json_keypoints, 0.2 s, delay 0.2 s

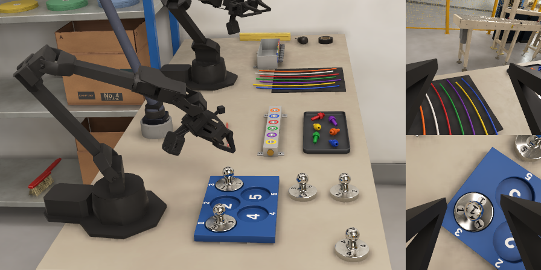R 299 -336 129, 40 37 -84, 70 -71 3, 50. L 272 507 258, 92 -37 -14, -36 -93 10, 66. Camera 611 -1611 777, -25 87 -42, 97 24 -8
{"right": {"points": [251.0, -379.6, 229.6, 274.7, -310.8, 128.0, 323.9, -360.6, 129.9]}, "left": {"points": [162.0, 551.4, 274.4, 257.0, 467.4, 261.8, 287.6, 547.4, 253.4]}}

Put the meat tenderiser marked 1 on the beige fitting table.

{"right": {"points": [253.9, -378.5, 215.5, 275.2, -311.1, 112.4, 324.6, -360.7, 114.0]}, "left": {"points": [161.9, 551.3, 274.3, 256.9, 467.2, 261.8, 287.6, 547.1, 253.4]}}
